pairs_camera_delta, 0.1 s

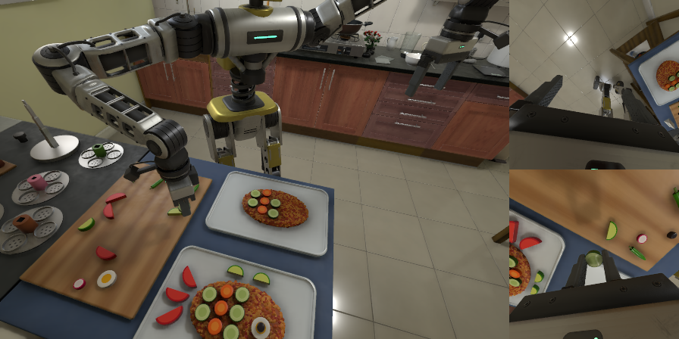R -180 94 580, -5 73 68, -46 -62 63, 28. L 459 -219 607, -4 73 68, -90 26 -34, 110. Base. Camera 1357, 5 -73 -68

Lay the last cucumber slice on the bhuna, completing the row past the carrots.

R: position x=+51 y=-11 z=+15 rotation rx=+0.2 ry=-0.3 rz=-0.7 grip=-1 | L: position x=+0 y=+0 z=+0 | base forward=+0 left=+0 turn_left=+0.0
